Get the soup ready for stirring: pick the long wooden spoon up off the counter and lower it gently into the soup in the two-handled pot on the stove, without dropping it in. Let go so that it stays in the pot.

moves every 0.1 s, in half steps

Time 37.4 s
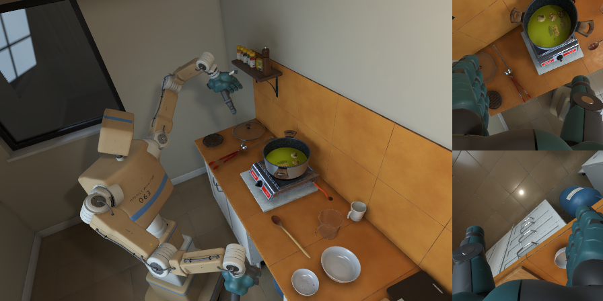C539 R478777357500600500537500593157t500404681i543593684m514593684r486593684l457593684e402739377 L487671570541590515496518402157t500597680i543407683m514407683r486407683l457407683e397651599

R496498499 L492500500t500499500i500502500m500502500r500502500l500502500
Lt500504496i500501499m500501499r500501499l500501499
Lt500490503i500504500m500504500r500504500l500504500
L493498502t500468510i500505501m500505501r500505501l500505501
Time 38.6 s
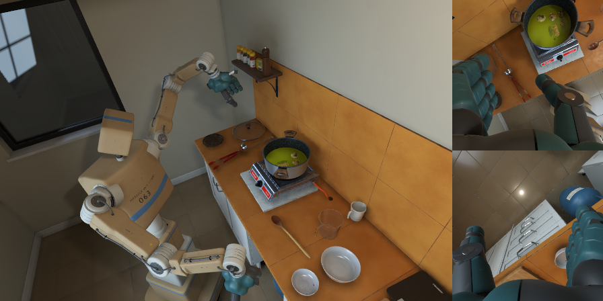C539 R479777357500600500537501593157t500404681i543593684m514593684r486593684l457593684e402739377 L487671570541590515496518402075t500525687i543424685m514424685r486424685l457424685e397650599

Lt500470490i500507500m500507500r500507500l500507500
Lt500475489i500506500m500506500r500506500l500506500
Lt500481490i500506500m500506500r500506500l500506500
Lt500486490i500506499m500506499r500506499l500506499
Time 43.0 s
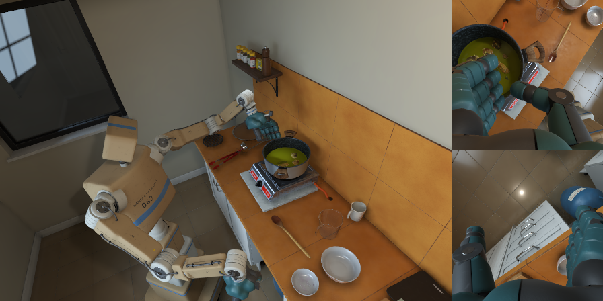C539 R479786357500600499537501593157t500404681i543593684m514593684r486593684l457593684e402748377 L528724528535588468447491416020t500485662i543440684m514440684r486440684l457440684e448718581

L515540394496520501500
L510534391496518501500
L506532391496518499500
L499530394496520499500
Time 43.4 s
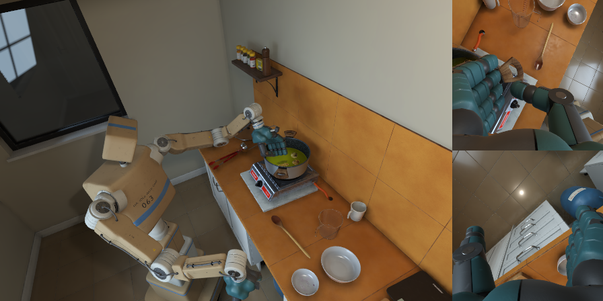C539 R479786357500600499537501593157t500404681i543593684m514593684r486593684l457593684e402748377 L531733504529587461435488425020t500485662i543440684m514440684r486440684l457440684e456728562

L494524396496518499500
L490520402498516499500
L487516405498516499500
L483512412498516499500
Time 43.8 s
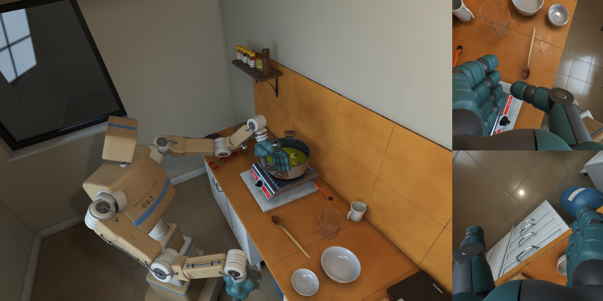C539 R478786357500600500537501593157t500404681i543593684m514593684r486593684l457593684e402748377 L530738482523587456426487435020t500485662i543440684m514440684r486440684l457440684e460734545

L482510422498514499500
L482506432498512499500
L482506445498510499500
L484502454500508500500
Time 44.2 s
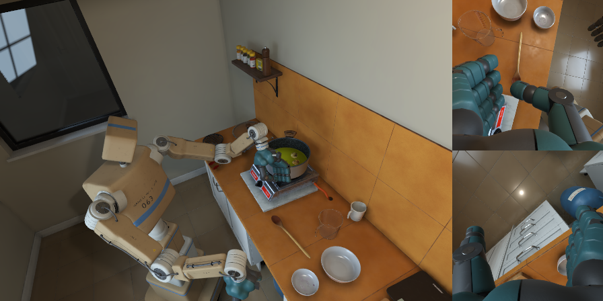C539 R478786357500600500537501593157t500404681i543593684m514593684r486593684l457593684e402748377 L526741468519587454420486442020t500485662i543440684m514440684r486440684l457440684e461737533

L487500465500506500500
L489498478
L493498490498502499500
hold
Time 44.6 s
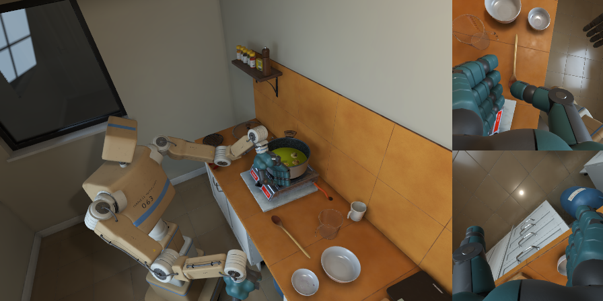C539 R478786357500600500537500593157t500404681i543593684m514593684r486593684l457593684e402748377 L525741464517587453418486444020t500485662i543440684m514440684r486440684l457440684e461738529

hold
hold
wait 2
L500494500
hold
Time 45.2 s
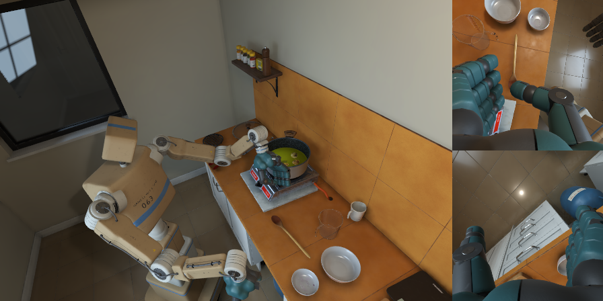C539 R478786357500600500537500593157t500404681i543593684m514593684r486593684l457593684e402748377 L526741464517586453418486444020t500485662i543440684m514440684r486440684l457440684e461738529

hold
hold
L504514495
L510534486498498499500
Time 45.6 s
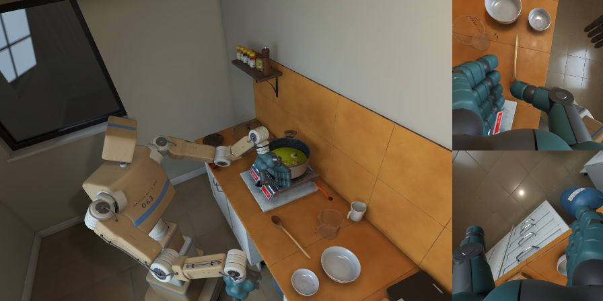C539 R478786357500600500537501593157t500404681i543593684m514593684r486593684l457593684e402748377 L527743463517586453418486444020t500485662i543440684m514440684r486440684l457440684e461738528

L516554480
L522564475497498497500
L524578474
L524588475499498496500
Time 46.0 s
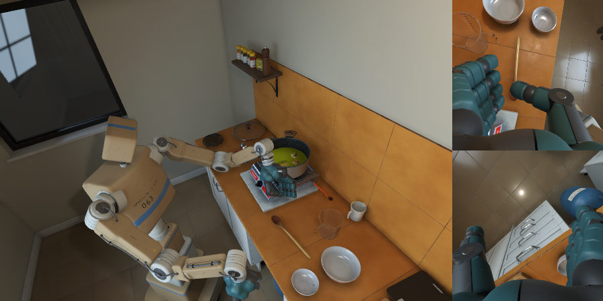C539 R479786357500600500537501593157t500404681i543593684m514593684r486593684l457593684e402748377 L532760458518586452419485443020t500485662i543440684m514440684r486440684l457440684e458745524

L520594474499498496500
L515598477499498496500
L510600480502498494500
L505600483504498495500
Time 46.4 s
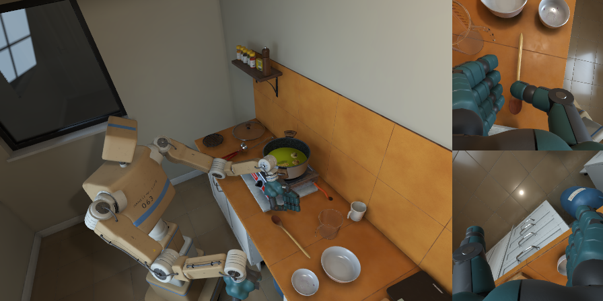C539 R478786357500600500537500593157t500404681i543593684m514593684r486593684l457593684e402748377 L536782453521585452419488443020t500485662i543440684m514440684r486440684l457440684e453753520

L499596483504498495500
L496590486504500495500
L493578490504500495500
L490566491504500495500
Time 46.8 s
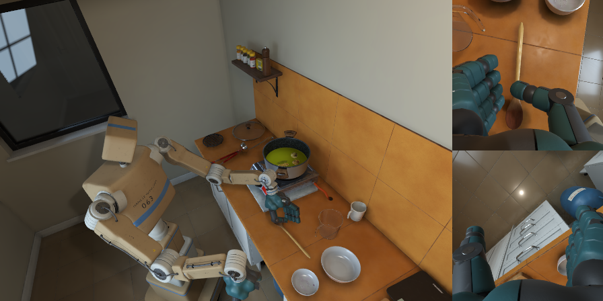C539 R478786357500600500537500593157t500404681i543593684m514593684r486593684l457593684e402748377 L536802450523586455418492443020t500485662i543440684m514440684r486440684l457440684e447761516

L491552495504500495500
L493538496
L492522498
hold
